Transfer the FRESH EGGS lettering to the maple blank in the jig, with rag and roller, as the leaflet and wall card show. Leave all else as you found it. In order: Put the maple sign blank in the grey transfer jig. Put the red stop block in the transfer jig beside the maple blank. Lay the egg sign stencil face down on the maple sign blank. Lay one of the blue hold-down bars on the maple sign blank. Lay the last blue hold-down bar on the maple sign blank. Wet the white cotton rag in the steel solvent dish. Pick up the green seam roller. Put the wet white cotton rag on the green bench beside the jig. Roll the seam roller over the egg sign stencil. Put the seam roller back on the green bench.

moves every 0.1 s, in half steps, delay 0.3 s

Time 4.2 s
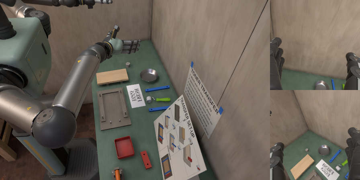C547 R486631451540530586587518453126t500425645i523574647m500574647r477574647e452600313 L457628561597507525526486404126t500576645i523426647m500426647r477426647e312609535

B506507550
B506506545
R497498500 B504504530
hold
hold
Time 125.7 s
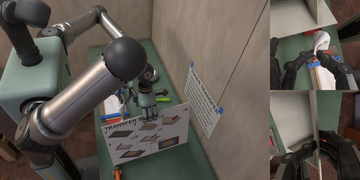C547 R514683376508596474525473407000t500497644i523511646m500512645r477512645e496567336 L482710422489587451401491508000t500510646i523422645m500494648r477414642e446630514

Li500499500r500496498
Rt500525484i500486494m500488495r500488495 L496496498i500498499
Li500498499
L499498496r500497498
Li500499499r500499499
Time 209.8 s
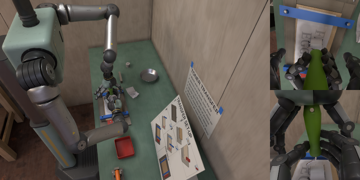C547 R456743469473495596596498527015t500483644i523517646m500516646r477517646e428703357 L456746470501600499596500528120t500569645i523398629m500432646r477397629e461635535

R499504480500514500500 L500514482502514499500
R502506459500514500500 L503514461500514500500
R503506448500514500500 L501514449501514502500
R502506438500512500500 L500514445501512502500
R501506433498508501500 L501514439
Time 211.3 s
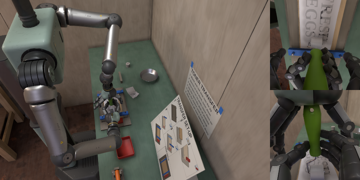C547 R459743443482494598598498518015t500482644i523516646m500516646r477516646e424696338 L458746444500600500598500520120t500569645i523398629m500432646r477397629e468640508

hold
hold
hold
R493504514498494501500 L493514516500494500500e498502507
R491504529498488501500 L489514530500488500500
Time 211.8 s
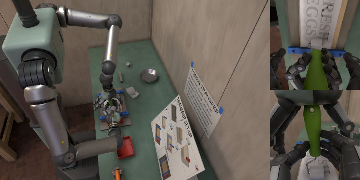C547 R458743443481495598598498519015t500483644i523516646m500516646r477516646e424695338 L458746444500600499598500521120t500569645i523398629m500432646r477397629e468640509

R488504544500486500500 L487514543502486499500
R485504553500486500500 L483512554501486502500
R480504559499488498500 L478514561501490502500
R477504562497492500500 L475514563502494499500
R474504565498498501500 L474514565
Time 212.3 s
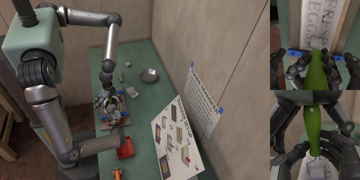C547 R457743447475495597597499525015t500483644i523516646m500516646r477516646e429696342 L457746448501600499596500528120t500569645i523398629m500432646r477397629e467639513

R474504562500504500500 L472514563501504502500
R474504559500508500500 L475514560501510502500
R477504554498512501500 L479514555503512500500
R481504545498514501500 L483514548503512500500
R488504532500514500500 L489514533500514500500e490496522
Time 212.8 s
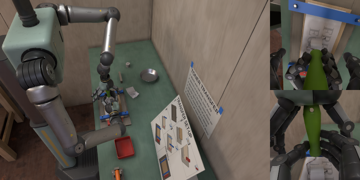C547 R452743463470495595596498530015t500483644i523516646m500516646r477516645e429701352 L452746464500600499595500532120t500569645i523398629m500432646r477397629e463638529

R494506505500514500500 L495514507500514500500e502498496
R497506479498516501500 L499514480503512500500e512512474
R500506457498516501500 L500514460503514500500e518516453
R501506446500514500500 L502514451501514502500
R503506439500512500500 L503514445501510502500
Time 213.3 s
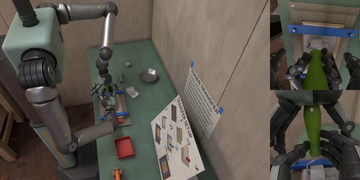C547 R449743472483495598598498517015t500483644i523517646m500516646r477517646e417704353 L449746473501600499598500519120t500569645i523398629m500432646r477397629e461636535

R501506436498508501500 L502514441500506500500
R502506432498502501500 L501514436500502500500
R501506433498496501500 L501512439500496500500
R504506436498490501500 L502512441500490500500
R503504445500486500500 L503514448500488500500
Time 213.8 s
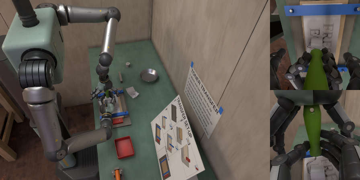C547 R451743459492495600600498508015t500483644i523517646m500516646r477517646e410701345 L451746460500600499599500510120t500569645i523398629m500432646r477397629e465638523

R504504455499486498500 L502514459500486500500
R503504466497488500500 L501512470500488500500
R502504480498492501500 L498512486500492500500
hold
hold
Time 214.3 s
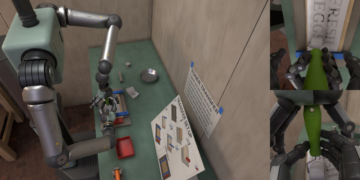C547 R453743443483495598599498517015t500483644i523517646m500516646r477517646e418695336 L453746444500600499598500519120t500569645i523398629m500432646r477397629e468641508

hold
R495504515500494500500 L492512515503496500500
R491504529500490500500 L489512528503492500500
R488504542499490498500 L487514540500490500500e496502532
R485504553499490498500 L485514553500490500500
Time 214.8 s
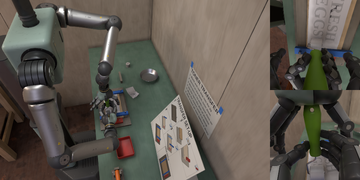C547 R453743441481495598598499519015t500483644i523517646m500516646r477517646e420695336 L453746443500600499598500522120t500569645i523398629m500432646r477397629e468642508

R481504561498492501500 L480514562500492500500
R478504564498494501500 L476514565500494500500
R476504565 L476514565503498500500
R476504565500502500500 L478514566503502500500
R480504559500508500500 L478514561503508500500
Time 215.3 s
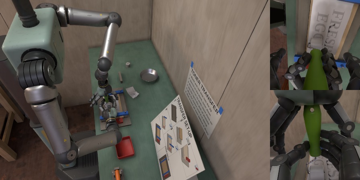C547 R450743452473495596596499527015t500483644i523516646m500516646r477516646e424698343 L450746453500600499596500529120t500569645i523398629m500432646r477397629e466641518

R480504554497510500500 L480514554503510500500
R485504544497510500500 L484514546500510500500
R489506533500510500500 L489514533500508500500
R497506508500504500500 L495514510503502500500
R503504482500498500500 L500514482503496500500e512508468
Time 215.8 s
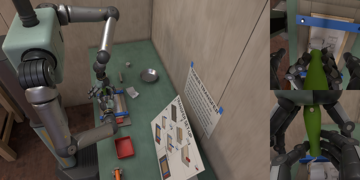C547 R445743468476495597597498524015t500483644i523517646m500516646r477517646e420703351 L445746469500600500597500526120t500569645i523398629m500432646r477397629e462639532

R509504461500494500500 L506514461501494502500
R512504450498494501500 L509514453501494502500
R514504443497494500500 L511514446503494500500
R515504437499496498500 L512514440
R515504435 L512514440500498500500
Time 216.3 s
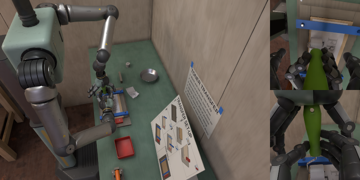C547 R445743468477494597597498523015t500483644i523517646m500516646r477517646e419703351 L445746469500600499597500525120t500569645i523398629m500432646r477397629e462639532

R516504436500502500500 L515512440500500500500
R515504440499504498500 L511512446500504500500
R513504444499506498500 L510514450500508500500
R509504455499508498500 L507512459500508500500
R507504465499508498500 L505512469500506500500
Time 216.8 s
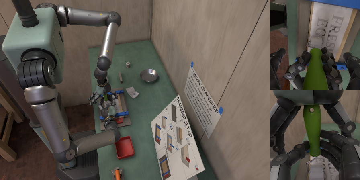C547 R450743452475494597597499525015t500482644i523516645m500516646r477516646e423698343 L450746453500600500596500527120t500569645i523398629m500432646r477397629e466641516

R504504480 L501512486
hold
hold
hold
hold
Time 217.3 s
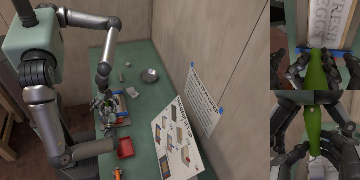C547 R452743441480494598598499520015t500483644i523516646m500516646r477516646e420695336 L452746442500600500598500522120t500569645i523398629m500432646r477397629e468642506

hold
hold
hold
hold
L497488503e503488497
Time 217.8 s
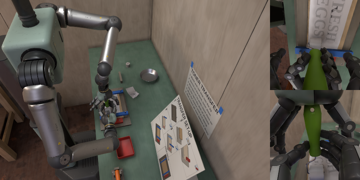C547 R452743441480495598598499520015t500482644i523517646m500516646r477516646e420695336 L453746442501600500598500522120t500569645i523398629m500432646r477397629e468642507

L497464508500500500500e505472506
L492448533e503462534
L485442568e498456568
L481448598500500497500e490454596
L481456613e478454606
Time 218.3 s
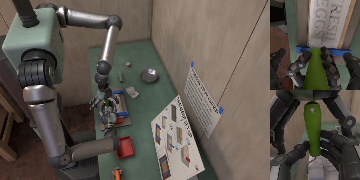C547 R453743441480495598598499520015t500482644i523517646m500516646r477516646e420695336 L452741443500600500598500522120t500569645i523398629m500432646r477397629e468637510

L491464618502500493500
R498500501 L505468620504500486500
R498482504 L518474616506500482500
R498458507 L529476617506500476500
R500438506t500526487i500483493e481486474 L533478619506500474500
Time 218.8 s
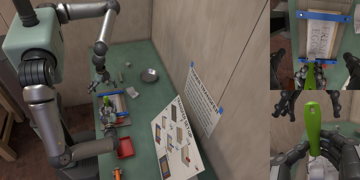C547 R452743442480495598598499520015t500482644i523517646m500516646r477516646e420694336 L449728472505600500597495522120t500569645i523398629m500432646r477397629e461625538

R507430496 L532478617506500474500
R528432465 L533478616506500474500e382488609
R549440434 L535480615506500474500e364496603
R560446417 L537480614506500474500e341506594
R559450418 L534480608506500474500
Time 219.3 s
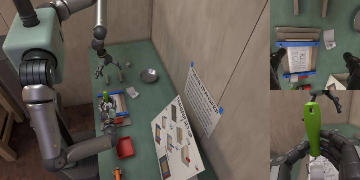C547 R453731442480495598598498520015t500482644i523516646m500516646r477516646e416692331 L457722500525597505594475521120t500569645i523398629m500432646r477397629e442620563

R548460433 L526482589505500478500
R530472456 L515488561504500483500e393526526
R518484474 L507494533e441518508
L502498509e484506503
Le500502500
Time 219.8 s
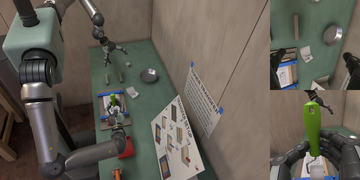C547 R468717423480496598598499520015t500482644i523516646m500516646r477516646e421681321 L466717529545589509586454519120t500569645i523398629m500432646r477397629e401622584

hold
hold
hold
hold
L496500498
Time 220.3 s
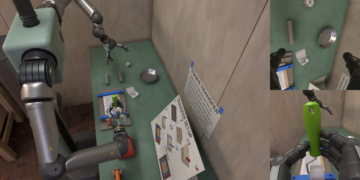C547 R471715420480495598598499520015t500482644i523516646m500516646r477516646e423680320 L468716533549587510585450519120t500569645i523398629m500432646r477397629e394624586

R499500498 L496500495
hold
hold
Rr500483492
hold
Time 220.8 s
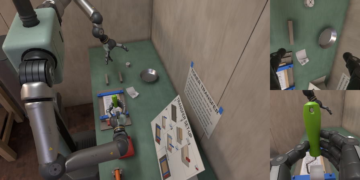C547 R470715420480495598598499520015t500482644i523516646m500516646r477516646e423680320 L468717533549587510585450519120t500569645i523398629m500432646r477397629e394624586

L500502494503506500500t500496500m500504500
L504510483507516499500t500492500m500507500
L509518471513530500500t500490500m500510500
L515522459518542500500t500490500m500510500
L517526452521550500500t500493500m500511500
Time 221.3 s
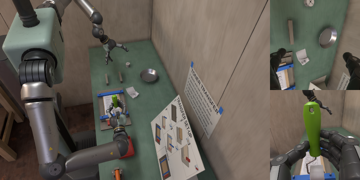C547 R470715420480495598598499520015t500482644i523516646m500516646r477516645e423680320 L468717532549587510585450515115t500567645i523398629m500434647r477397629e396625585

L517528449521552500500t500494500m500511500
L515528450521552500500t500494500m500505500
L515528450523552499500t500493500m500504500e557510480
L517528452523552499500t500501500m500506500r500501501
L517528452523552496500t500490501i500502502m500524498r500504504e543522482
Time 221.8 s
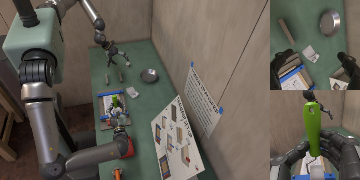C547 R470716420480495598598499520015t500482644i523516646m500516646r477516645e423680320 L472724521551586505584451475090t500556645i523398629m500449647r477397629e406628583

L514528451523552496500t500501500i500500499m500501500r500501500e531534484
L515526453523550496500t500497499m500494500r500499499
L517526449522552495500t500497499i500498498m500491500
L515528450522552495500t500498499i500498498m500495500
L517528452523550493500t500499500m500497500e539524472
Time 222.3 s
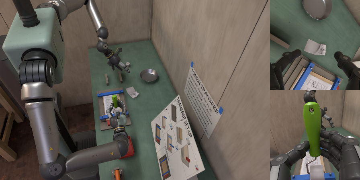C547 R470716420480495598598499520015t500482644i523516646m500516646r477516645e423680320 L477732508553585498559462429068t500550646i523399631m500465646r477400631e419633578

L517530452525552492500e533530471
L513532457525550492500e532524476
L510538465523550490500i500497498e533516471
L504544480523550490500e526512478
L501550492523550490500i500496496e520512480
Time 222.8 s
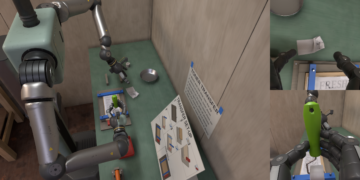C547 R470716420480495598598499520015t500482644i523516646m500516646r477516645e423680320 L483741493554583490511481402078t500549645i523401633m500453646r477397629e433641568

L499548498519544492500e517510483
L498536501515532493500i500498498e523500481
L497522503509520495500e521496482
L497508500
hold
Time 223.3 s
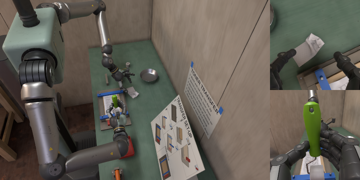C547 R470716420480495598598499520015t500482644i523516646m500516646r477516645e423680319 L484752489555582484470501405078t500549645i523398630m500453646r477397629e438643564

L497498500500500500500
hold
L506510498500496500500
L519528492500490500500
L526542488500486500500
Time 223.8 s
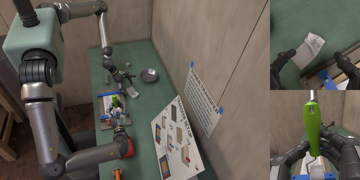C547 R470716420480495598598499520015t500482644i523516646m500516646r477516645e423680320 L484755489555582482462506408078t500549645i523397629m500453646r477397629e441643561

L531546487500486500500
L526542491500490500500
L517532496
R496498501 L511524498
L510520497
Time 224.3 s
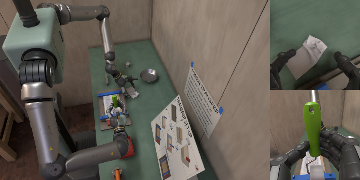C547 R470716420480495598598499520015t500482644i523516646m500516646r477516645e423680320 L490764487556582487470506405078t500549645i523397629m500453646r477397629e444650555

L507516499
hold
hold
Lt500501501
hold
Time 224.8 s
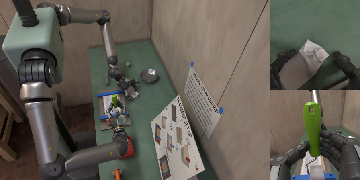C547 R470715420480495598598498520015t500482644i523516646m500516646r477516645e423680320 L494769485556581486471504404077t500548644i523397629m500453646r477397629e445654551

L500510503t500501501
L500506503t500501501
L501504502
L500504500
hold
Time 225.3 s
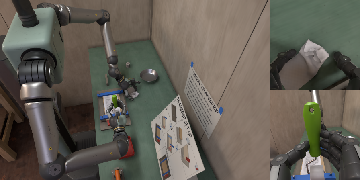C547 R470716420480495598598498520015t500482644i523516646m500516646r477516645e423680320 L494769485556582485471503404078t500548644i523397629m500453646r477397629e445654551

hold
Lt500499500m500502500
Lt500495500m500505500
Lm500505500
Lm500505500
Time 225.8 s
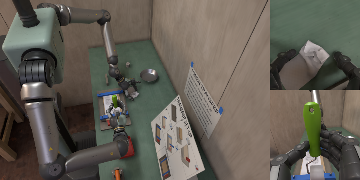C547 R470716420480495598598499520015t500482644i523516646m500516646r477516645e423680320 L494769485556582486471504404078t500549645i523397629m500453646r477397629e446654551

Lt500496500m500505500
Ri500484494m500487495r500483493 Lt500496500m500505500
Lt500495500m500505500
Lt500494500m500505500
Lm500505500
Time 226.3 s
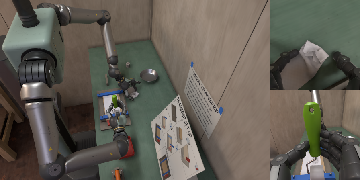C547 R470716420480495598598499520015t500482644i523516646m500516646r477516645e423680320 L494769485556582486471504404070t500547644i523397629m500460646r477397629e446654551

Lm500505500
Lt500494501m500505500
Lm500505500
Lm500505500
Lm500505500
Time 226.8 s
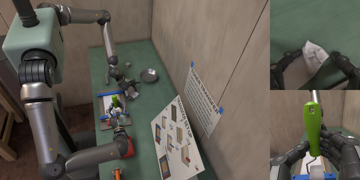C547 R470716420480495598598499520015t500482644i523516646m500516646r477516645e423680320 L494769485556582486471504404062t500546644i523397629m500467647r477397629e446654551

Lm500505500
Lm500505500
Lt500499500m500505500
Lm500505500
Lm500505500
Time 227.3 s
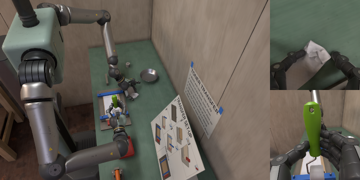C547 R470716420480495598598499520015t500482644i523516646m500516646r477516645e423680320 L494769485556582486471504404054t500545645i523397629m500473647r477397629e446654551

Lt500499500m500505500
Lt500499500m500505500
Lm500505500
Lm500505500
Lm500505500
